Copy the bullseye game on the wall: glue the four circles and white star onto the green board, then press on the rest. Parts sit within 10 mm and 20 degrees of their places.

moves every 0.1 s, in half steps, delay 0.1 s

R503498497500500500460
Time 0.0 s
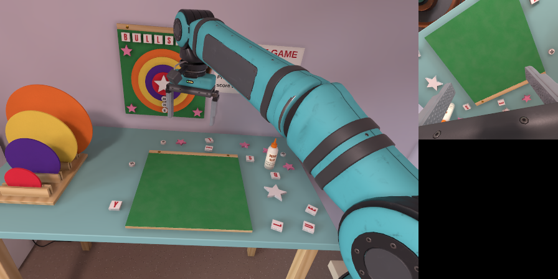C531 R495581407500600500403500525110

R508502500501494496460
R521508507504486493460
R533516516505476487500
R542522521506470483500
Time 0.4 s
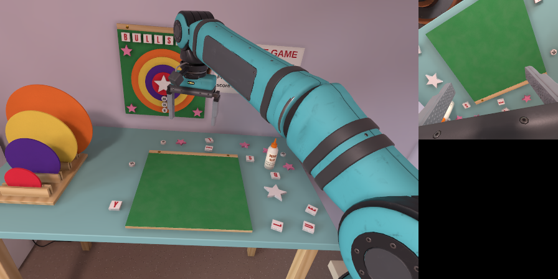C531 R496582408502600501402502521110

R559534529507456473500
R579546540505440462470
R599556551502424451500
R611564558495412443500
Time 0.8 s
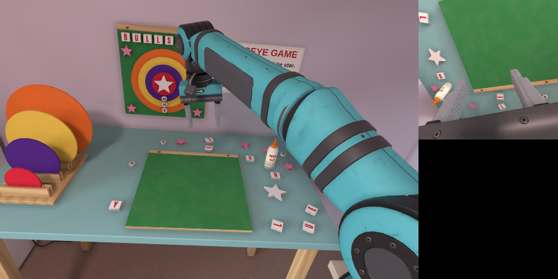C531 R506588414517598507402517495068

R617566561488408439500
R617564561480406438500
R615562561472408436500
R613560560467412434500
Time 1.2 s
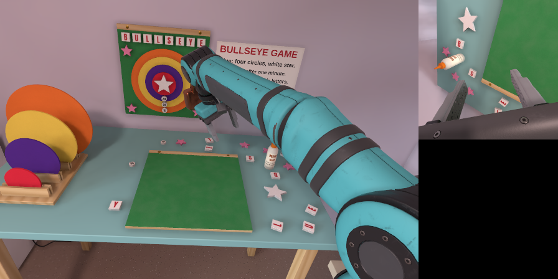C531 R525599424543589516428544447068

R611560558463414433500
R610560557456416434500
R608560557452420435500
R605560558448422434500
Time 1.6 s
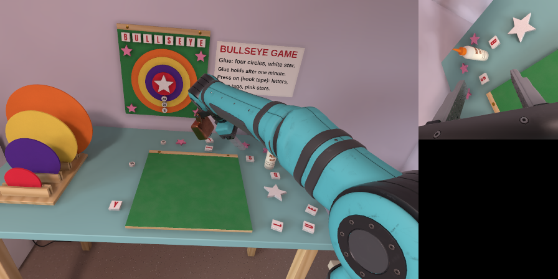C531 R543610434564573524481546413068

R604558556446428435500
R600558555447434438500
R586550545455448450500
R566540534467464465500
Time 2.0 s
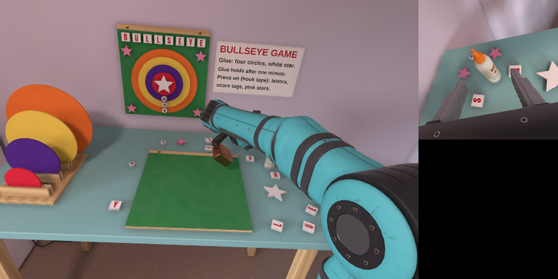C531 R560620444576556533530515406068

R542522521482480481500
R522510510
R510502502
hold
